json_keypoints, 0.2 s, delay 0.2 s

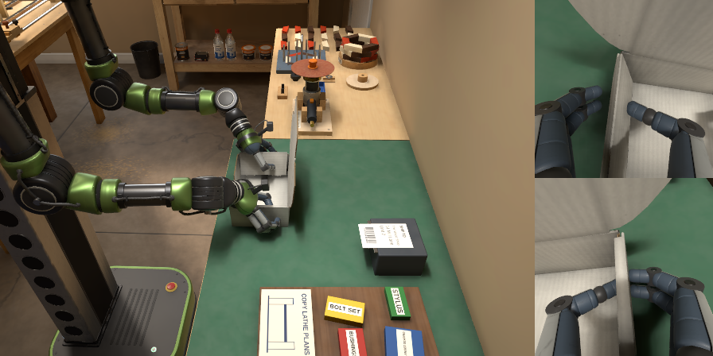R 598 -88 19, 69 2 -72, 1 -100 -3, 5, tips 0 -9 128, 12 13 131, -12 13 131. L 583 121 33, 60 -7 -79, 3 -99 12, 31, tips 0 11 128, 12 -37 143, -12 -38 145. Base. Camera 641 -872 813, -6 77 -64, 100 6 -3
{"right": {"points": [515.5, -90.6, 105.9, 598.2, -75.4, 19.4, 598.3, -100.2, 18.7], "thumb": [0.0, -8.9, 127.9], "index": [11.5, 12.7, 130.7], "middle": [-11.5, 13.2, 131.1]}, "left": {"points": [510.6, 129.9, 128.2, 583.9, 95.7, 36.0, 582.1, 146.7, 29.9], "thumb": [0.0, 11.0, 127.8], "index": [11.5, -37.0, 142.5], "middle": [-11.5, -38.1, 144.7]}, "base": [0.0, 0.0, 0.000]}

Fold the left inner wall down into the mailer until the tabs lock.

{"right": {"points": [516.5, -89.8, 105.5, 599.2, -77.0, 18.8, 599.2, -97.0, 18.3], "thumb": [0.0, -4.1, 124.8], "index": [11.5, 6.1, 127.5], "middle": [-11.5, 5.8, 127.3]}, "left": {"points": [511.5, 130.2, 126.8, 584.9, 106.2, 33.4, 583.6, 139.2, 29.8], "thumb": [0.0, 5.9, 125.8], "index": [11.5, -33.9, 142.5], "middle": [-11.5, -34.7, 143.7]}, "base": [-0.1, -0.2, 0.000]}
